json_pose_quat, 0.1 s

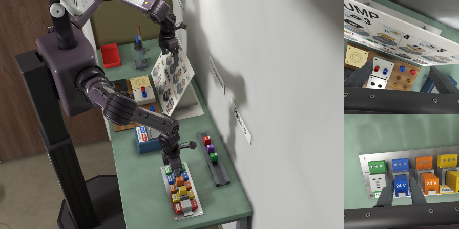R 270 -448 57, 8 -2 -100, -27 -96 0, 29. L 511 25 267, 0 0 -100, 0 -100 0, 110. Base. Camera -224 -1525 1451, 31 67 -67, 88 -48 -7
{"right": {"position": [0.270, -0.448, 0.057], "rotation": [0.006, 0.989, -0.139, 0.042], "gripper": 0.029}, "left": {"position": [0.511, 0.025, 0.267], "rotation": [0.001, -1.000, 0.000, 0.001], "gripper": 0.110}, "base": [0.000, 0.000, 0.000]}

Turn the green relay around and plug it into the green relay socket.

{"right": {"position": [0.270, -0.448, 0.072], "gripper": 0.037}, "left": {"position": [0.512, 0.025, 0.267]}}
